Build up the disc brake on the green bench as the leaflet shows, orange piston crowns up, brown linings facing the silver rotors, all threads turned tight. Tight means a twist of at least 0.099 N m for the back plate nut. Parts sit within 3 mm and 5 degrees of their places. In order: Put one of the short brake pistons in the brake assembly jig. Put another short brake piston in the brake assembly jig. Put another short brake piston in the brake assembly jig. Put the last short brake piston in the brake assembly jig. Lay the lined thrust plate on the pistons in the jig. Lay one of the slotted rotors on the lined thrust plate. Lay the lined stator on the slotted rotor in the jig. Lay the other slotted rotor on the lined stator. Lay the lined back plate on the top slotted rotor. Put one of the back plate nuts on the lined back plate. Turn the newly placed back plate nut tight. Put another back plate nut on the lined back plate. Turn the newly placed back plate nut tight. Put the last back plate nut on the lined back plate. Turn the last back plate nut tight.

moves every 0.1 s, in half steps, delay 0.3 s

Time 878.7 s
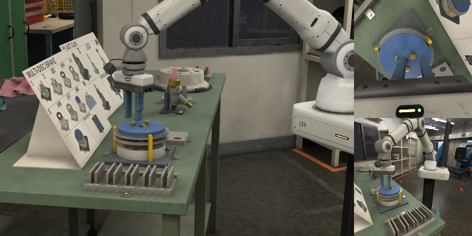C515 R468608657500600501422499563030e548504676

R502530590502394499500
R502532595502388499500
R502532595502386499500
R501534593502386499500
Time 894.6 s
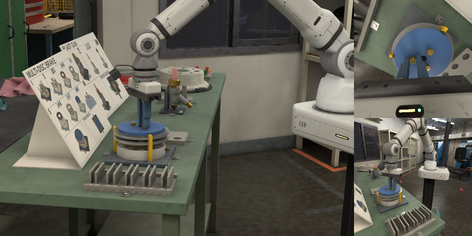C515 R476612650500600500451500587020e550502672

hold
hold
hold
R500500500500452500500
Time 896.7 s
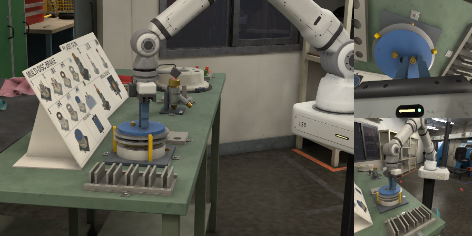C515 R475612650499600500533501405020e551502672

R502498499502374499500
R502500499500374500500
R500500500500376500500
R501500502502376499500
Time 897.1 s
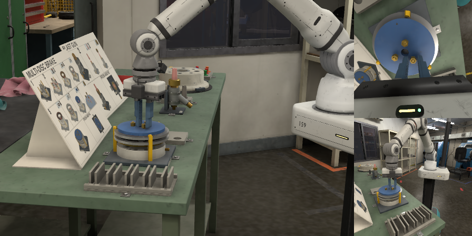C515 R476612650500600500594500465020e551502672

R501500502503380501500
R500500500501394502480
R500498500500432500500
hold
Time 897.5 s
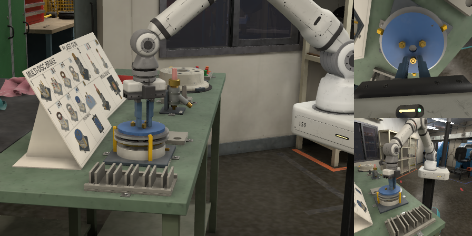C515 R476612650500600500587500550020e551502672

hold
hold
hold
R500500500500548500500
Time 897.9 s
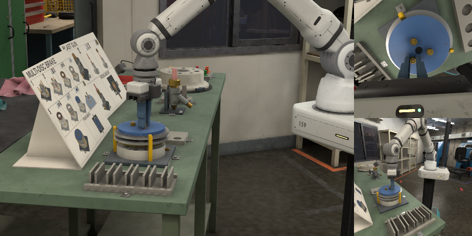C515 R476612650500600500551500586012e551502672

R500500500498598501500
R500500500498624501500
R500500500498624501500
R500500500498624501500
R500500500498626501500
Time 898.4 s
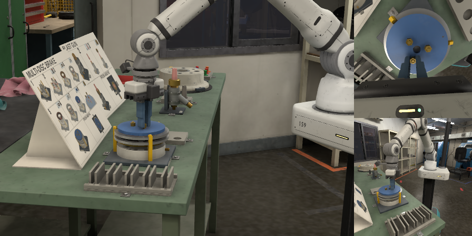C515 R476612650500600500576500565012e551502672

R500500500498626501500
R500500500498624501500
R498500501498624501500
R498500501498626501500
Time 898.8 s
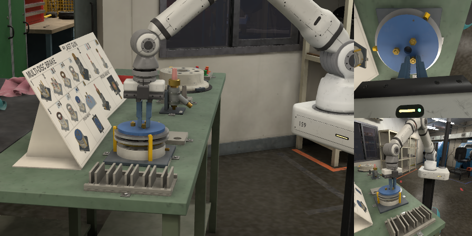C515 R476612650500600501599500483012e551502672

R498500501498626501500
R498500501498626501500
R498500501498624501500
R498500501499624503500
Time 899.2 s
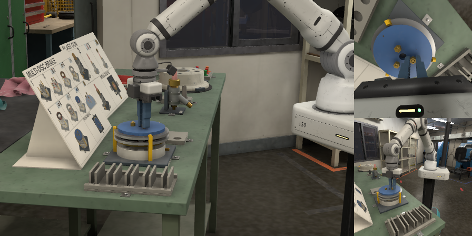C515 R476612650500600501550501413012e550502672

R498500501499626503500
R498500501499626503500
R499500503498626501500
R499500503498624501500
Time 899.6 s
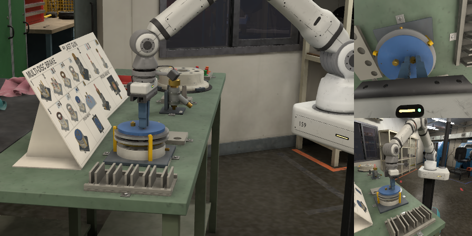C515 R476612650500600501465501406012e550502672

R499500503499624503500
R499500503499626503500
R501500502499626503500
R501500502499624503500
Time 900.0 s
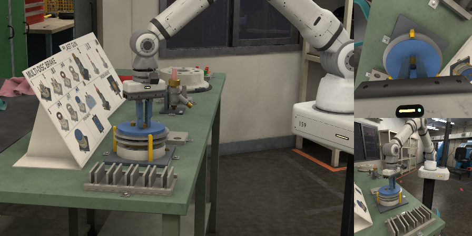C515 R476612650501600500405501468012e550502672

R501500502498618501500
R501500502498606501510
R501500502500568500508
R501500502500528500500
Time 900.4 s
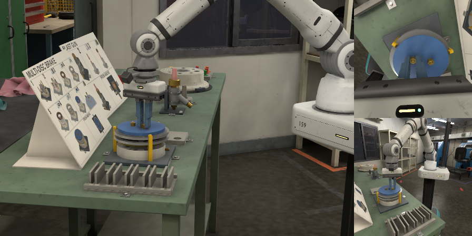C515 R476612650500600500415500552012e551502672

hold
hold
hold
R500500500500450500500
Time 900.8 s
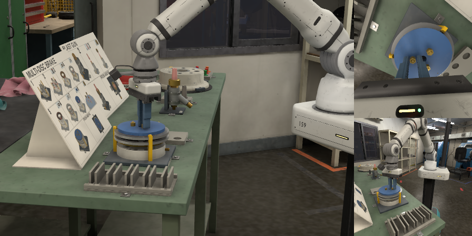C515 R476612650500600500451500587020e550502672

R500500500502402499500
R500498500503378501500
R500498500502376499500
R500498500500374500500
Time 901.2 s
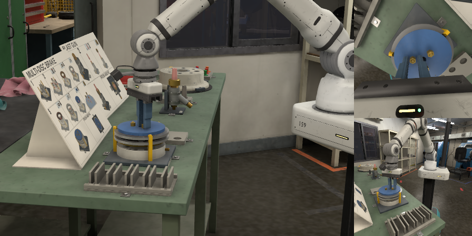C515 R476612650500600500434500575020e551502672

R500500500502374499500
R500500500502374499500
R500500500502376499500
R498500501500376500500
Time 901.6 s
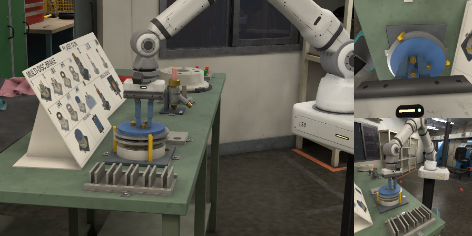C515 R476612650500600500400500497020e551502672

R500500500500374500500
R500500500502374499500
R502500499502376499500
R500500500502376499500
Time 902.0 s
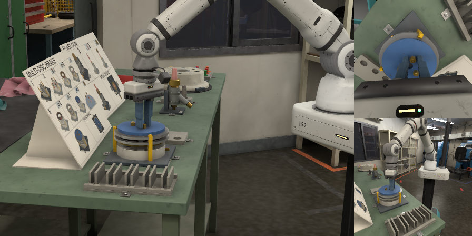C515 R475612650499600500439500421020e550502672

R500498500502374499500
R500498500502374499500
R502500499502374499500
R502500499500376500500
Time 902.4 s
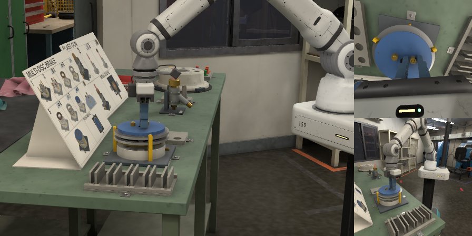C515 R475612650500600500522500402020e550502672

R500500500500376500500
R500498500501376502500
R500500500503374501500
R503498501502374499500
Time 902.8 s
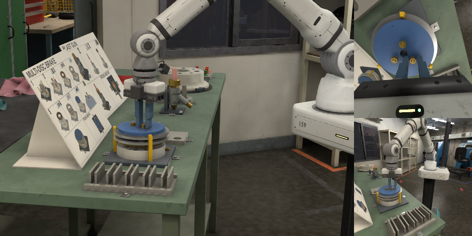C515 R476612650500600500589500455020e550502672

R501500502502376499500
R501500502502382499500
R500500500500394500480
R500500500500432500500
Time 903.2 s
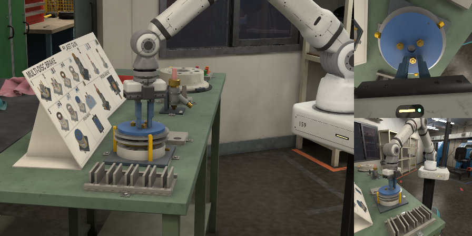C515 R476612650500600500591500540020e551502672

R500500500500472500500
hold
hold
hold
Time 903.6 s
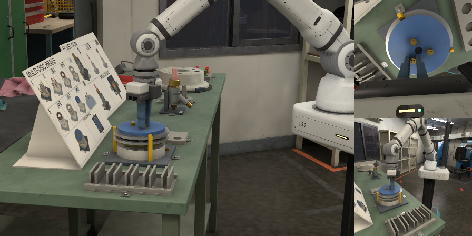C515 R476612650500600500552500586013e550502672

R500500500500550500500
R500500500498598501500
R500500500498622501500
R500500500498624501500
R500500500498626501500
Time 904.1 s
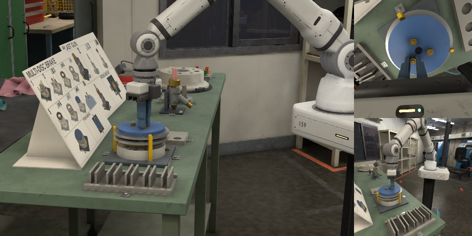C515 R476612650500600500560500580012e550502672

R500500500498626501500
R500500500498626501500
R500500500498624501500
R498500501498624501500
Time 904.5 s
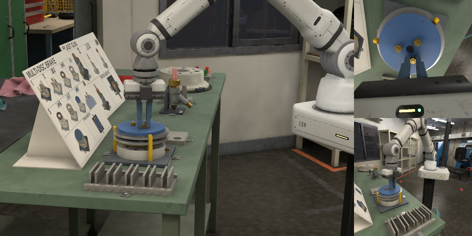C515 R476612650500600500600500505012e550502672

R498500501498626501500
R498500501498626501500
R498500501498626501500
R498500501498624501500
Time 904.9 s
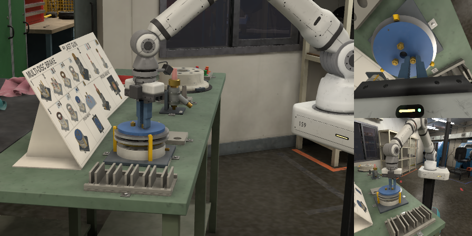C515 R476612650500600501568500426012e550502672

R498500501498624501500
R498500501499626503500
R499500503499626503500
R499500503499626503500
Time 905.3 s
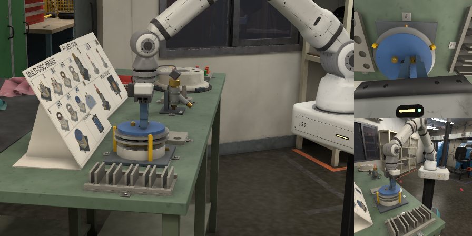C515 R476612650500600501486501401012e550502672

R499500503498626501500
R499500503498624501500
R499500503498624501500
R499500503499626503500
